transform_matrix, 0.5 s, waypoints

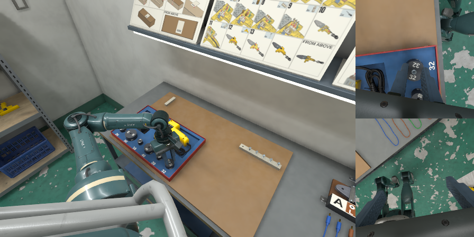R 381 -292 1159, 0 0 -100, 0 -100 0, 110. L 295 362 884, 1 -22 -98, -100 -4 0, 24. Base. Camera 152 -43 1561, 30 64 -71, 89 -46 -4
right matrix: 1.000 0.000 0.000 0.381 0.000 -1.000 0.000 -0.292 0.000 0.000 -1.000 1.159; gripper: 0.110
left matrix: 0.036 -0.999 0.007 0.295 -0.974 -0.036 -0.221 0.362 0.222 0.001 -0.975 0.884; gripper: 0.024
base: 0.000 0.000 0.000

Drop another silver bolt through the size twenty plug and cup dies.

right matrix: 1.000 0.000 0.000 0.382 0.000 -1.000 0.000 -0.292 0.000 0.000 -1.000 1.159
left matrix: 0.224 -0.973 0.049 0.378 -0.949 -0.229 -0.217 0.338 0.222 0.002 -0.975 0.914
